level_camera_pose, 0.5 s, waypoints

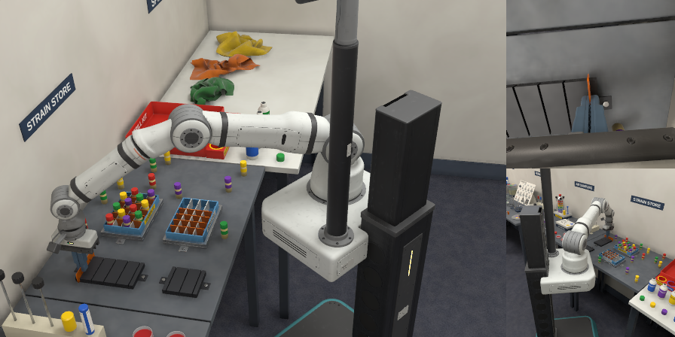R -516 1158 1224, -1 100 1, -98 -1 21, 1. Base. Camera 1190, -2 57 82, 100 4 0
R371789556499600501402499521001 B500500500

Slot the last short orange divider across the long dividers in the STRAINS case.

R373777558499600501403499526000
